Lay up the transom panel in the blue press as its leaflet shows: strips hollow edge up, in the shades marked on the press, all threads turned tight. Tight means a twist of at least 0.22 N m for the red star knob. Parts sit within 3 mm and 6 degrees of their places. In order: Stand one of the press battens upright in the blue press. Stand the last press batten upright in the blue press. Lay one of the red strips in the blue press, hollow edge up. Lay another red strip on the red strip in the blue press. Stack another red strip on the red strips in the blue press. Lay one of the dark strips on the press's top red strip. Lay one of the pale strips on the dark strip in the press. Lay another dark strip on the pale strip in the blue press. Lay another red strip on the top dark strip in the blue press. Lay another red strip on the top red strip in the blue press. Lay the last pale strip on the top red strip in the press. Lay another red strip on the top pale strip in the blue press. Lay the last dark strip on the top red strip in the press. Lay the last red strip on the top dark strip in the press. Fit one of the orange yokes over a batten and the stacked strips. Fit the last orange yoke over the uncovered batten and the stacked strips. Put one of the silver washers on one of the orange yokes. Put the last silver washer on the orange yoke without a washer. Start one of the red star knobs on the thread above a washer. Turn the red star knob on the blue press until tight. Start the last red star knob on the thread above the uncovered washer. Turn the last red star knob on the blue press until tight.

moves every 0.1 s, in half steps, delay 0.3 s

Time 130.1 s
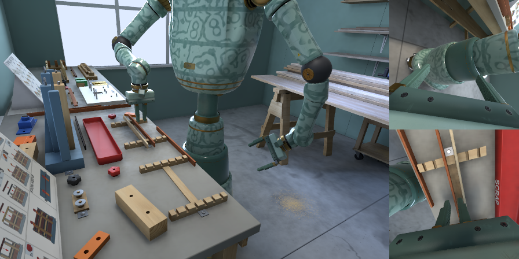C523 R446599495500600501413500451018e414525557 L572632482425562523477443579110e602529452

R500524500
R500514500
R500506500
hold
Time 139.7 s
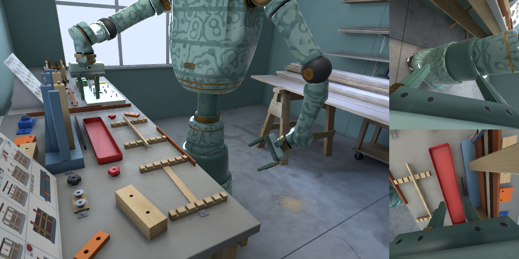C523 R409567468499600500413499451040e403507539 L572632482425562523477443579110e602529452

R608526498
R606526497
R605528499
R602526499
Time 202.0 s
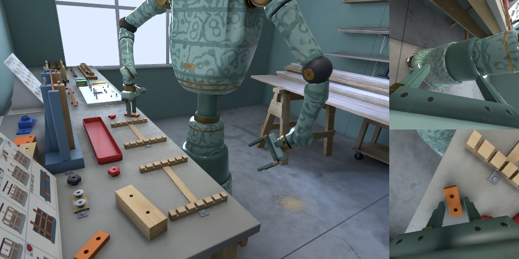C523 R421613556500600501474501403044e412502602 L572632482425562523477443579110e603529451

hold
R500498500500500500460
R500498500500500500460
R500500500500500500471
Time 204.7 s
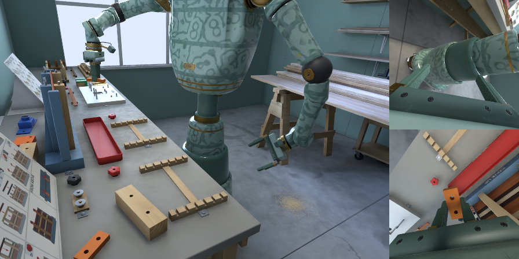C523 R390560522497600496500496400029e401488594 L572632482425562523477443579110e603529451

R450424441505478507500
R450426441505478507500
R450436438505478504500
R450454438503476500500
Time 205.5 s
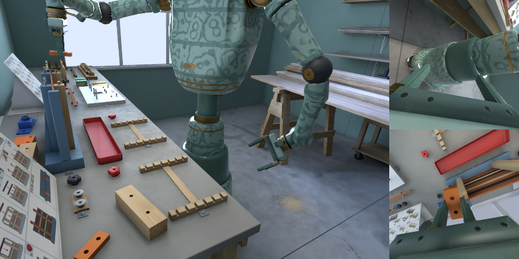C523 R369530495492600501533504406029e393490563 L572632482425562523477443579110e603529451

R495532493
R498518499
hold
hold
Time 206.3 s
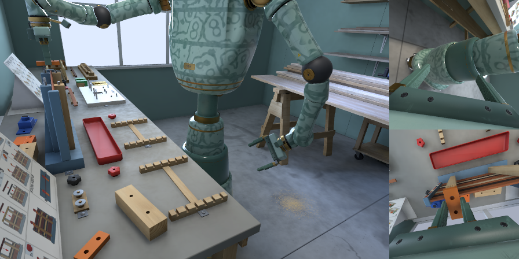C523 R362539486500600501549501413029e395494549 L572632482425562523477443579110e603529451

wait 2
R502500501
R503502502
R503504502
R502506501
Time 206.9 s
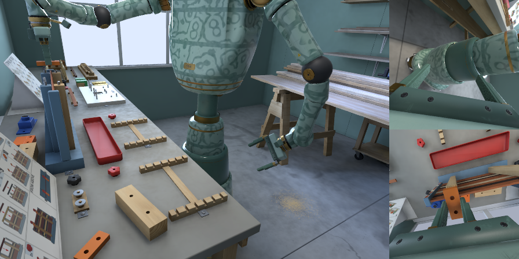C523 R362539487500600501549501413029e395495550 L572632482425562523477443579110e603529451

R500508500
R500510500
R500512500
R502512501
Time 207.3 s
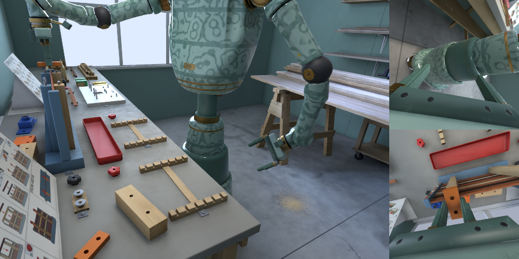C523 R363540487500600501549501413029e395495550 L572632482425562523477443579110e603529451

R502510501
R500510500
R500510500
R500510500
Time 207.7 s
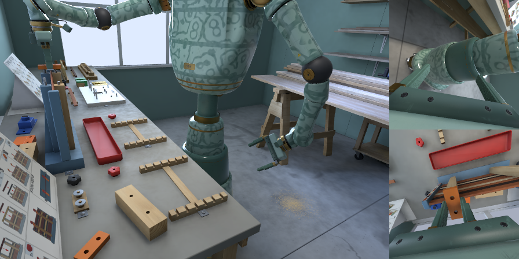C523 R363543487500600501549501413029e396496550 L572632482425562523477443579110e603529451

R499510502
R502510501
R502510501
R500508500
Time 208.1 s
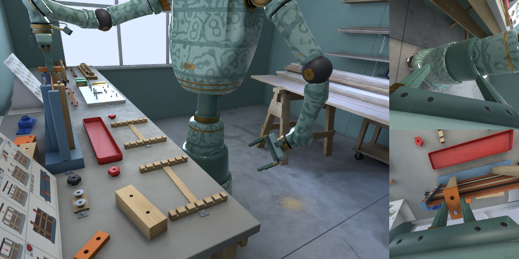C523 R363545487500600501549501413029e396497550 L572632482425562523477443579110e603529451

hold
hold
hold
R500500500500500500500
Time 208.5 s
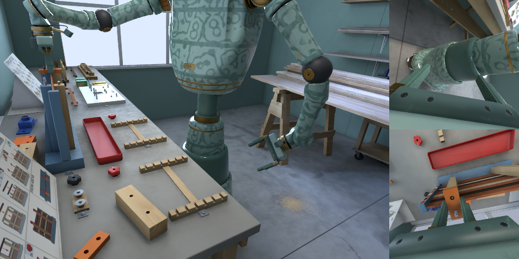C523 R363546487500600501549501413029e397498550 L572632482425562523477443579110e603529451

hold
hold
hold
R500500500500500500513
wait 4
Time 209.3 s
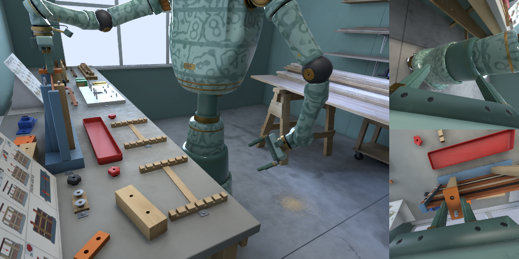C523 R363546487500600501549501413042e397498550 L572632482425562523477443579110e603529451

hold
R500496500
R500490500
R502472501
R503458502500502500510
R514458511502512501500
R527466521502526501500
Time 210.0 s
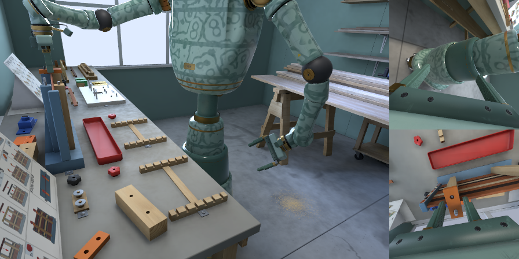C523 R363545487500600501549501413042e396498550 L572632482425562523477443579110e603529451

R543482533502540501500
R555496543500550500500
R564506548501556498500
R565512546501556498500
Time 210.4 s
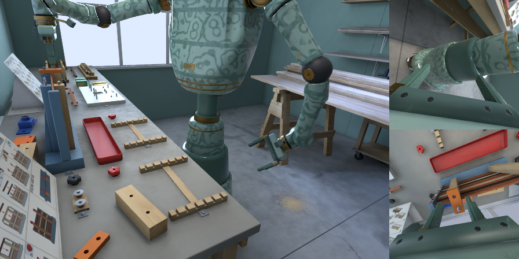C523 R367537490499600501537501407052e395494554 L572632482425562523477443579110e603529451

R568524546500558500500
R571538546498558499500
R572548544497558498500
R574556542494558498500
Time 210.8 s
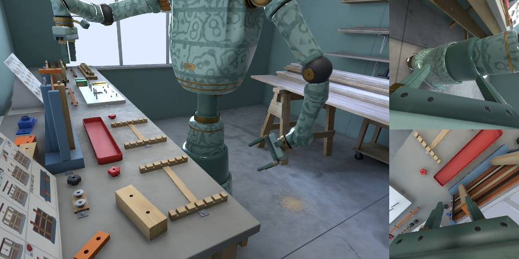C523 R379539499498600502499502400052e394491567 L572632482425562523477443579110e603529451

R569560544496558499500
R567562547498556499500
R563562549500556497500
R557562550501556496500
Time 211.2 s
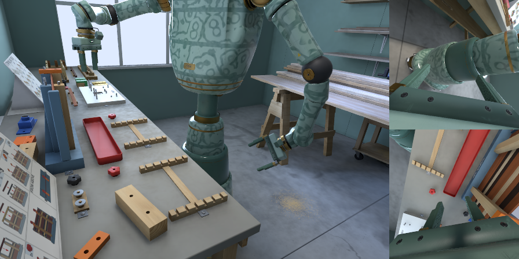C523 R394549509498600499457498410052e397491580 L572632482425562523477443579110e603529451

R554558548502552497500
R548552543501546498500
R533536529501532498500
R516518515501516498500
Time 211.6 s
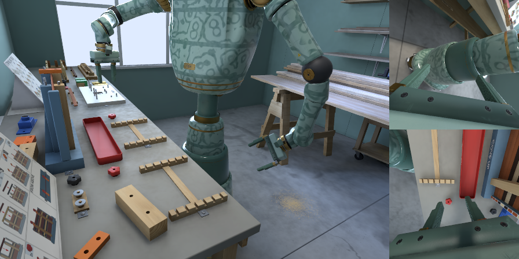C523 R407562519499600500424499435052e400492589 L572632482425562523477443579110e603529451

R506508505500506500500
R502502501
hold
hold
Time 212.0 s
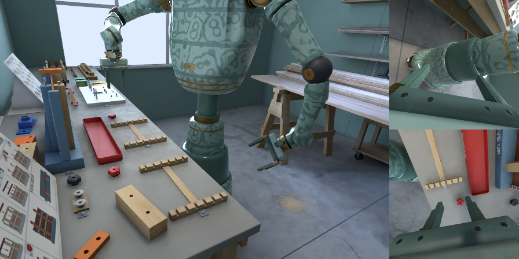C523 R413569524500600501413500451052e402493592 L572632482425562523477443579110e603529451

B501502503
B505506511
B511512522
B516520534
B520527544
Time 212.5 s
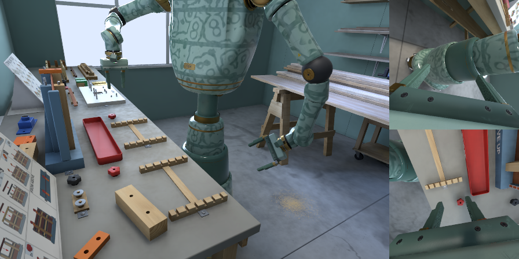C523 R413569524500600500413500451052e402493592 L572632482425562523477443579110e603529451

B525532554
B529537563
B531542570
B533545574
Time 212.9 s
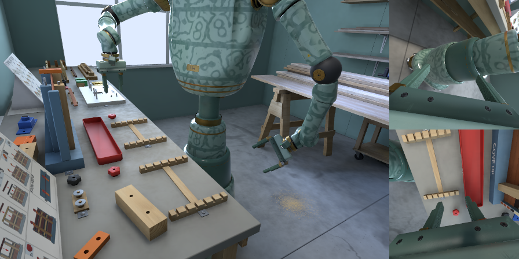C523 R416569505500600500418500443052e398493571 L578632478424562516470443576110e612529449

B534546577
B534546577
B534546576
B533544573
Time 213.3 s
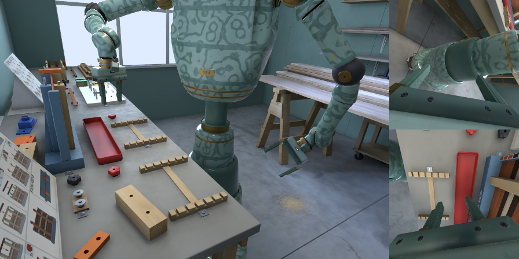C523 R428569464500600500431500428052e397493525 L592632469422562501455443569110e631529448

B530540566
B527537560
B523531551
B519524542
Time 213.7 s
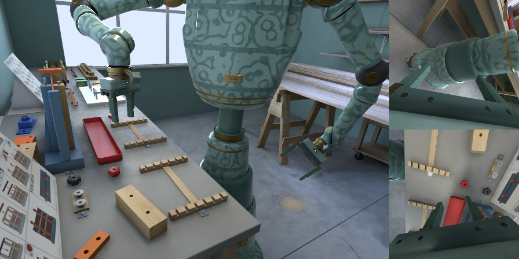C523 R450569422499600500448500414052e407493476 L609632463424562484441443557110e651529452

B515518531
B509511518
hold
hold
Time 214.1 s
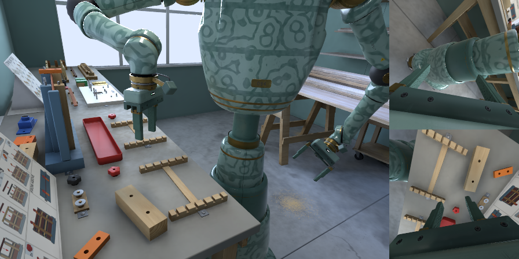C523 R472569396499600500462500407052e420493442 L622632462427562472433443548110e665529457

hold
hold
hold
hold
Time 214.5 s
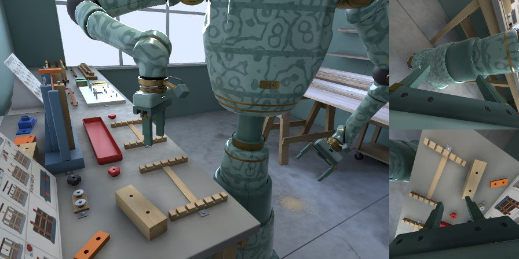C523 R476569392499600500465500406052e424493436 L625632462428562470432443545110e668529458

hold
hold
hold
R498502496500504500500
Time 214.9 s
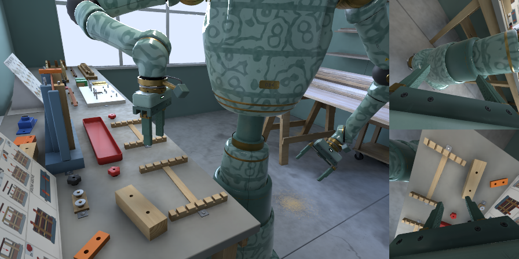C523 R476569392499600500465500406052e424493436 L625632462428562470432443545110e668529458

R493508489500512500500
R484520475500528500500
R477530462500542500500
R470536451500554500500
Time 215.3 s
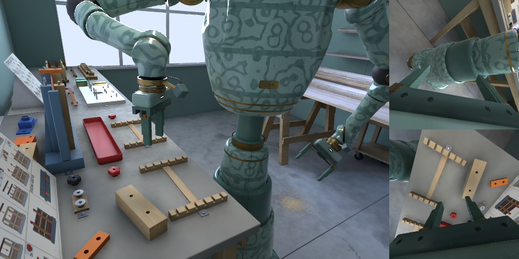C523 R476569391499600500464500407052e424493436 L624632462428562470432443545110e668529458

R466540446500560500500
R466542446500560500500
R466542446497560500500
R466542443497562500500
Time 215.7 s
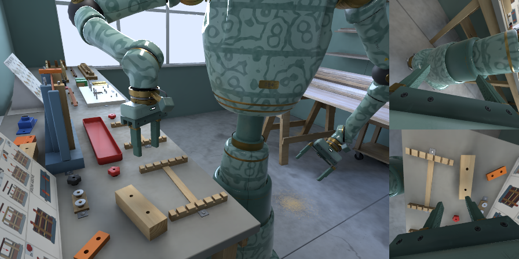C523 R472575384499600501440500420052e426496434 L624632462428562470432443545110e668529458

R466542443499562502500
R466542443499562502500
R465542444499560502500
R465542444497562500500
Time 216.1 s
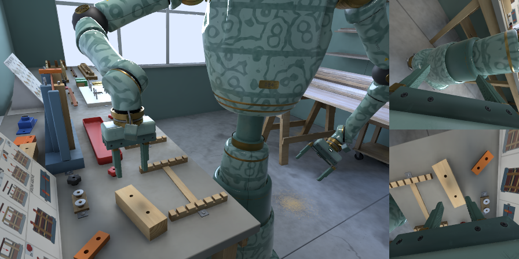C523 R465584372500600501411500454052e430502429 L624632462428562470432443546110e668529458

R466540446497560500500
R468538447499556502500
R472534455499550502500
R482522468499534502500
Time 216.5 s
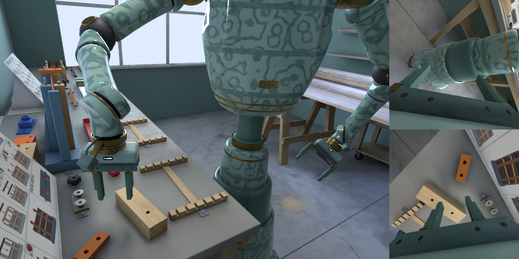C523 R457594360500600501400500498052e437509423 L624632462428562470432443545110e668529458

R488512483499518502500
R495504491499508502500
hold
hold
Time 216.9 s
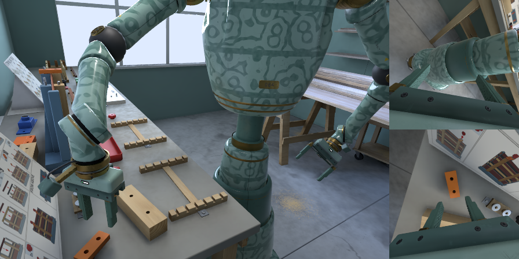C523 R452601351500600501405500533052e445514415 L624632462428562470432443545110e668529458

hold
hold
R499504502498500499492
R499508502
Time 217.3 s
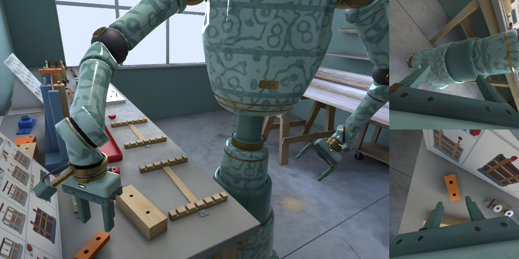C523 R451601350499600501407499536052e446514414 L624632462428562470432443545110e668529458

R500518500
R501526498
R498530499
R500532500
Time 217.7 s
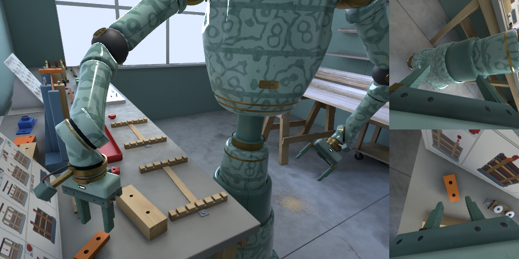C523 R451603350500600500407500536052e446515415 L624632462428562470432443545110e668529458

R500532500
R500530500
R500522500
R500514500
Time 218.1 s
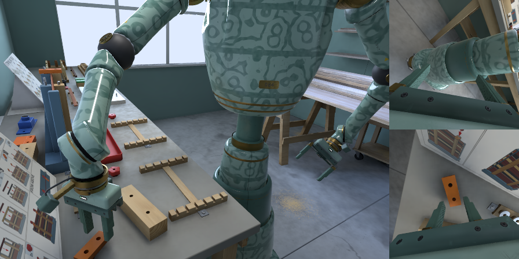C523 R451609350500600500407500536044e451517413 L624632462428562470432443545110e668529458

R500506500
hold
hold
R500498500500502500460
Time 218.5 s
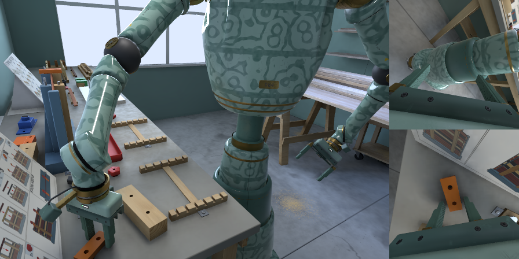C523 R451614350500600500407500536044e455520411 L624632462428562470432443545110e668529458

R500498500500502500460
R500500500500500500460
R500500500500500500490
R500500500500500500490
R500500500500500500490
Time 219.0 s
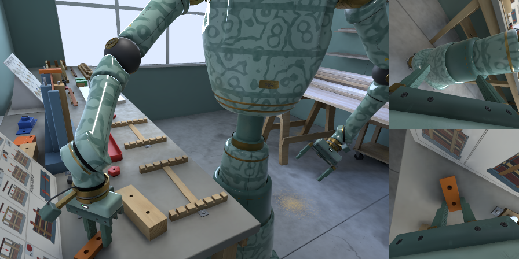C523 R451614350500600500407500537029e455520411 L624632462428562470432443545110e668529458

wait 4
R499496502
R499490502
R500478500
R503466500
R502462501
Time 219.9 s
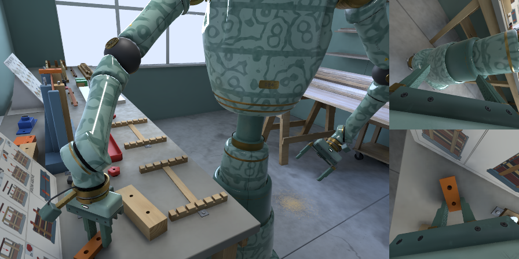C523 R451614350500600500407500537029e455520411 L624632462428562470432443545110e668529458

R499464502
R500474500
R500484500
hold
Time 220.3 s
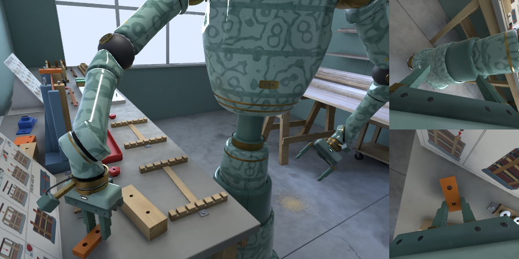C523 R451607350500600500407500537029e450517413 L624632462428562470432443545110e668529458

hold
hold
hold
Re508512506
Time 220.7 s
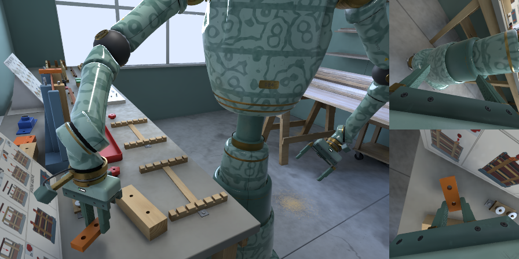C523 R451604350500600500407500537029e447516414 L624632462428562470432443545110e668529458

Re513524513
Re517528514
Re520528513
Re521528512
Re523526510
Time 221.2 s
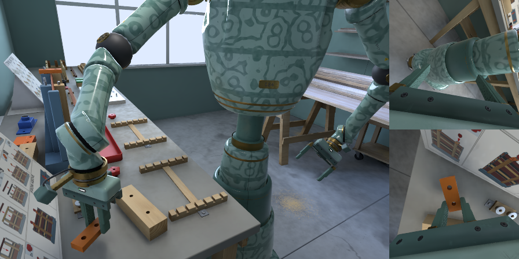C523 R451604350500600500407500537029e449518415 L624632462428562470432443545110e668529458

R499500502
hold
hold
hold
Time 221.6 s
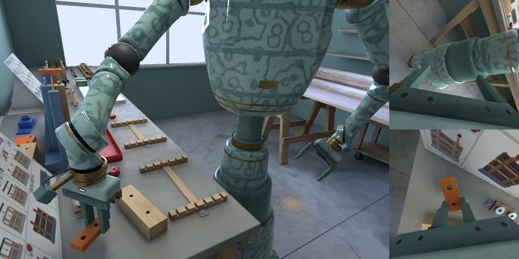C523 R451604350500600500407500536029e453524418 L624632462428562470432443545110e668529458

R496494505500502500500
R490486510498506499500
R475468526495512496500
R460450538495518493500
R449434549495524493500
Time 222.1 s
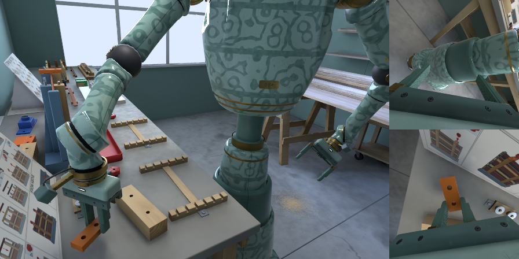C523 R451603350500600500407500537029e453524419 L624632462428562470432443545110e668529458

R445430554493526492500e435464573
R443428557493526492500
R443428557495526491500
R444426555495526491500
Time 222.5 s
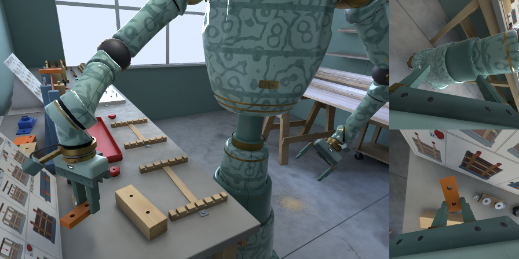C523 R444594357503600496412504548029e442520429 L624632462428562470432443545110e668529458

R444424558495522493500
R446424559500516497500
R447422558504510501500e464410546
R451422556509506502500e481440546
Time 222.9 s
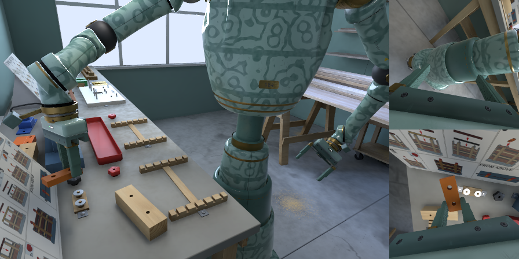C523 R432579369507599490424512563029e429508445 L624632462428562470432443545110e668529458

R453420557509504502500e495474552
R450420560510504503500
R449422562509504505500
R448422561509504505500
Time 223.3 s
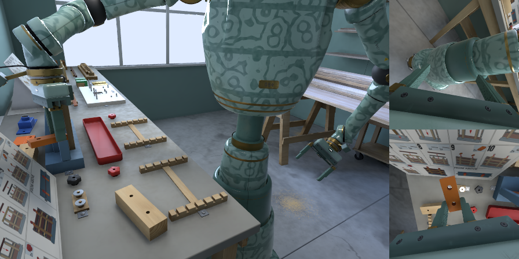C523 R421563381506599491429511570029e421490456 L624632462428562470432443545110e668529458

R449422559509504505500
R449422559512504504500
R449422562512504504500
R453426563509506505500e504496521
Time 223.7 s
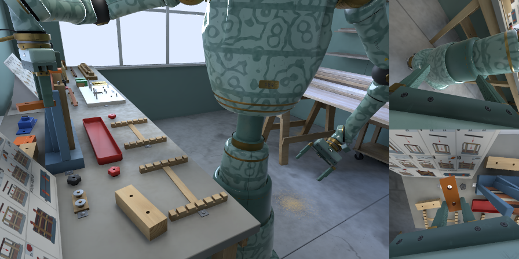C523 R410546393503600495431506572029e422490467 L624632462428562470432443545110e668529458

R457436568508506503500e507504523
R466464575506510502500
R481494586503514502500
R492518595500518500500
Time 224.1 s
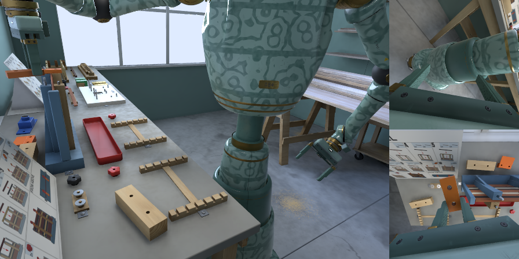C523 R400530405500600501433499574029e423489473 L624632462428562470432443545110e668529458

R497532602498520499500
R499538596497520498500e552546566
R500538584497518500500e552548551
R501538557500512500500
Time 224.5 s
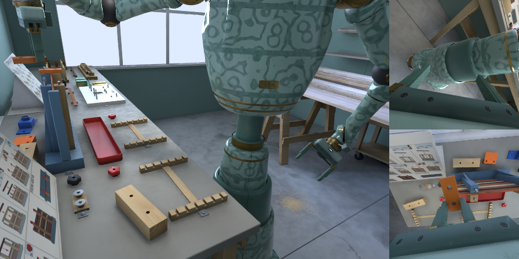C523 R395527422499600502440497580029e427492483 L624632462428562470432443545110e668529458

R502534530500506500500
R500524510
R500512503
R500504500
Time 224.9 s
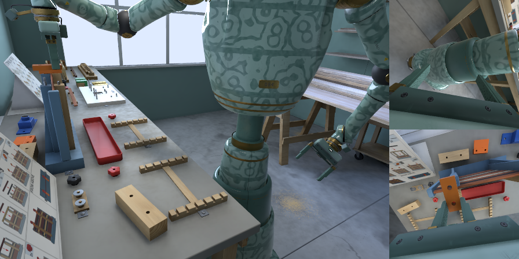C523 R395535440500600500450500587029e438502494 L624632462428562470432443546110e668529458

hold
R500500500
hold
hold
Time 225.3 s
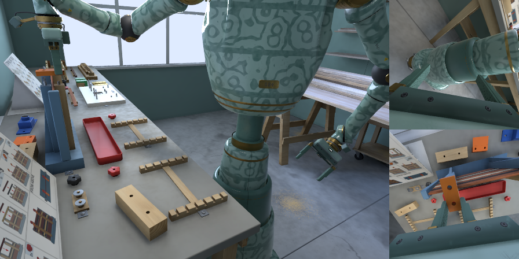C523 R395539441500600500451500587029e439504495 L624632462428562470432443545110e668529458

hold
R500500500
R500502500
R497504500499500502500
R497508500
R500510500
R500510500
R500510500
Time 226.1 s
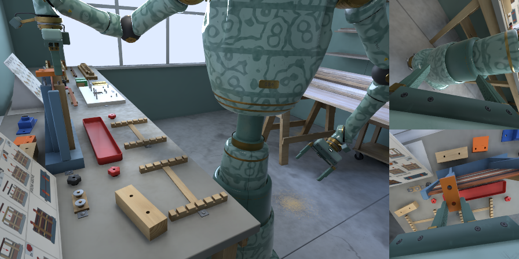C523 R395539441499600500451500587029e440505495 L624632462428562470432443545110e668529458

R500512500
R500512500
R500510500
R500510500
